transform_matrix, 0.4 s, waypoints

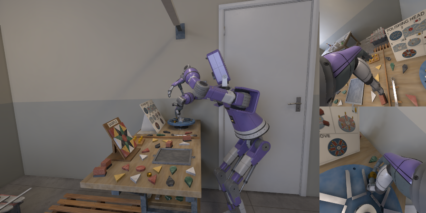R 391 -443 73, 1 -1 -100, 2 -100 1, 10, tips 18 29 106, 19 63 108, 7 45 63, -11 43 56. L 478 -79 343, 0 0 -100, -100 0 0, 96, tips 15 12 123, 21 -106 124, 4 -106 125, -13 -107 122. Base. Camera 821 1398 480, -13 -98 -15, -99 14 -5
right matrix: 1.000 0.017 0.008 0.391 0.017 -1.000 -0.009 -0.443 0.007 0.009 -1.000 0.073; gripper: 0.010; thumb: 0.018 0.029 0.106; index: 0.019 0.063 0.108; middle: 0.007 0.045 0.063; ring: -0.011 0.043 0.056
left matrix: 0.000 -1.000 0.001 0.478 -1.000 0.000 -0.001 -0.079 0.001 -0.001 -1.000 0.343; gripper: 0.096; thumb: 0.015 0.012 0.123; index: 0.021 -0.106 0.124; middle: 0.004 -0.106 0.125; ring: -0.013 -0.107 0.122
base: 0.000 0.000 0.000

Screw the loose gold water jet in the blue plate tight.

right matrix: 1.000 0.026 0.000 0.392 0.026 -1.000 0.000 -0.444 0.000 0.000 -1.000 0.073; gripper: 0.011; thumb: 0.018 0.028 0.107; index: 0.019 0.064 0.108
left matrix: 0.000 -1.000 0.000 0.479 -1.000 0.000 -0.001 -0.079 0.001 0.000 -1.000 0.343
